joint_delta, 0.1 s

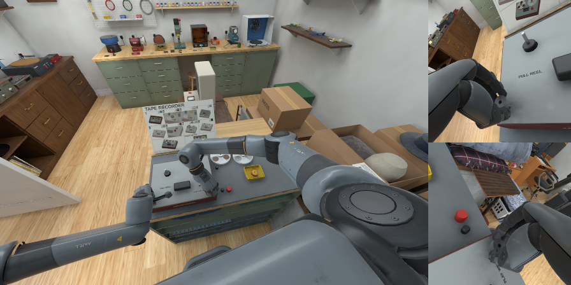R joints 53 33 -77 73 -98 101 25, 401 -105 89, 0 0 -100, -90 -44 0, 16, tips 17 29 123, 25 61 125, 6 61 124, -14 43 56. L joints 45 61 -98 123 4 -74 119, 438 160 96, 0 0 -100, -95 -30 0, 17, tips 16 -29 124, 25 -63 125, 6 -62 125, -13 -56 121. Torso joints 830. Base. Head -19 49. Camera 124 -26 752, 62 -22 -75, -33 -94 0

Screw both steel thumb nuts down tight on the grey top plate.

R500501500502500500501485t502520493i499489496m500493496r500500500 L497497499494497503501485t502486496i499510497m500506498r500500500 B500500500
